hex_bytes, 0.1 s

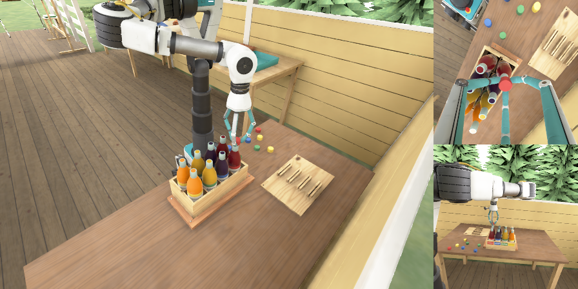R 84 489 586, 3 100 -3, 67 -5 -74, 24, tips 0 -20 198, 15 9 199, -16 9 198. Base. Camera 721, 1 66 76, 100 -2 0

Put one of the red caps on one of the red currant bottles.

8017F8821800800800F1C800800800800800800800800800800800800
